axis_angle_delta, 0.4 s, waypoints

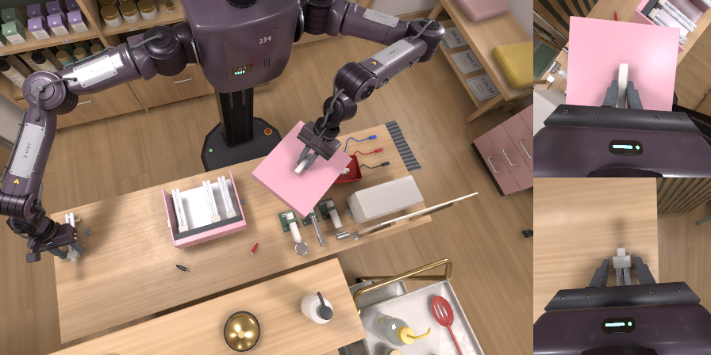R 410 -727 35, 37 -3 -93, -7 -100 0, 46. L 445 50 222, 23 -41 -88, -88 -48 -1, 16. Base. Camera 695 -216 1035, -29 16 -94, 37 93 5

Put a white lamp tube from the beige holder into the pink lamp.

right position: -0.1 0.1 -0.6; rotation: -0.68 -0.71 0.19 0.1; gripper: 0.6
left position: -0.1 0.0 0.1; rotation: -0.58 -0.81 0.00 0.1; gripper: 0.0
base: 0.0 0.0 0.0
